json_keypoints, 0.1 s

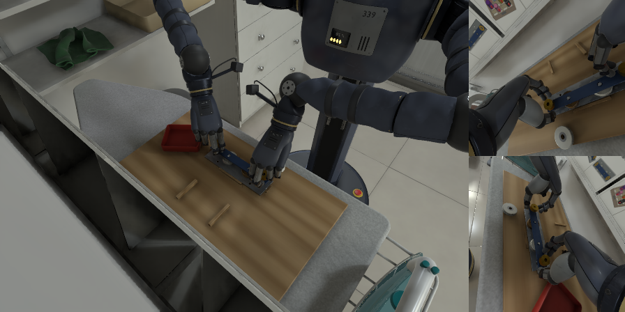R 443 -219 935, -1 -1 -100, 72 69 -1, 33, tips 15 23 124, 23 71 125, 6 71 125, -10 39 65, -21 40 57. L 472 -58 935, 0 0 -100, -100 4 0, 32, tips 14 -23 124, 24 -71 125, 6 -70 125, -10 -39 64, -21 -39 58. Base. Camera 859 129 1536, -52 -36 -78, -52 85 -5
{"right": {"points": [444.2, -218.0, 1054.9, 424.3, -237.1, 935.1, 462.5, -200.2, 934.7], "thumb": [15.1, 22.8, 124.0], "index": [23.3, 71.2, 125.3], "middle": [5.9, 70.7, 125.0], "ring": [-9.8, 39.3, 64.6], "little": [-21.5, 39.6, 57.4]}, "left": {"points": [472.2, -57.8, 1054.7, 446.2, -56.5, 934.7, 498.4, -58.8, 934.7], "thumb": [14.5, -23.2, 124.0], "index": [23.5, -70.6, 125.2], "middle": [6.4, -70.5, 124.8], "ring": [-9.9, -39.5, 64.3], "little": [-21.4, -38.7, 58.2]}, "base": [0.0, 0.0, 0.000]}

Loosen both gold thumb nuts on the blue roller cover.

{"right": {"points": [445.6, -218.3, 1054.5, 420.5, -230.2, 934.8, 468.6, -207.3, 934.3], "thumb": [15.2, 22.7, 124.0], "index": [23.3, 71.5, 125.4], "middle": [5.9, 70.2, 125.0], "ring": [-9.8, 39.5, 65.7], "little": [-21.7, 39.7, 59.0]}, "left": {"points": [473.0, -57.6, 1054.6, 448.2, -48.3, 934.7, 497.0, -66.7, 934.5], "thumb": [14.6, -23.0, 124.0], "index": [23.8, -69.8, 125.2], "middle": [6.3, -70.3, 124.8], "ring": [-9.9, -39.4, 65.8], "little": [-21.3, -38.7, 59.0]}, "base": [0.1, 0.0, 0.000]}
